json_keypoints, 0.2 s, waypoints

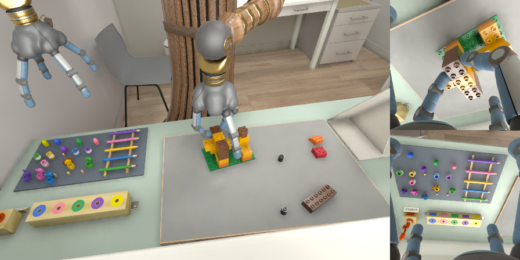R 586 -39 269, 0 0 -100, 0 100 0, 195, tips 0 -110 179, 109 0 179, 0 109 179, -109 0 179. L 404 397 120, -1 -1 -100, -88 47 1, 32, tips 0 26 178, 115 0 177, 0 -26 178, -116 0 177. Base. Camera 807 642 595, -55 -45 -71, -56 82 -9
{"right": {"points": [585.9, -38.8, 389.2, 585.7, -146.6, 269.3, 585.7, 68.8, 269.1], "thumb": [0.0, -109.6, 178.9], "index": [109.4, 0.0, 179.0], "middle": [0.0, 109.4, 179.0], "ring": [-109.4, 0.0, 179.0]}, "left": {"points": [405.5, 397.7, 239.9, 381.0, 408.8, 120.1, 426.8, 384.5, 119.7], "thumb": [0.0, 25.5, 178.0], "index": [115.4, 0.0, 176.8], "middle": [-0.4, -25.9, 177.9], "ring": [-115.7, 0.0, 177.0]}, "base": [0.0, 0.0, 0.000]}

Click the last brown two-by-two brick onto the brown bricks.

{"right": {"points": [585.6, -39.2, 389.3, 585.3, -146.9, 269.2, 585.4, 68.5, 269.3]}, "left": {"points": [405.5, 398.6, 255.8, 373.3, 413.7, 136.1, 434.6, 381.3, 135.6], "thumb": [0.0, 36.0, 178.5], "index": [132.4, 0.0, 168.2], "middle": [-0.4, -36.9, 178.4], "ring": [-131.8, 0.0, 168.5]}, "base": [0.0, -0.1, 0.000]}
